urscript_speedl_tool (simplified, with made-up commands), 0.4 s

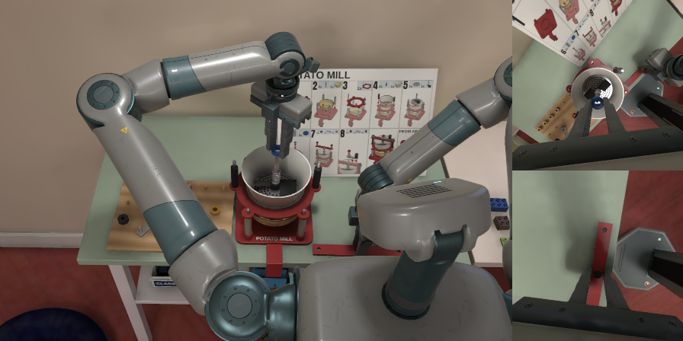R 273 1118 697, 0 100 0, -3 0 -100, 30. L 62 874 813, 0 100 0, 76 0 -65, 27. Base. Camera 1131, 1 76 65, 100 -1 0

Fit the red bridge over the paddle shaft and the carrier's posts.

right: speedl(in_tool([-0.001, 0.000, 0.000, 0.00, 0.00, 0.00]), a=5)
right: rq_move(220)
left: speedl(in_tool([0.001, 0.002, 0.010, 0.00, 0.00, 0.00]), a=5)
left: rq_move(219)
set_base([0.000, 0.000, 0.000])
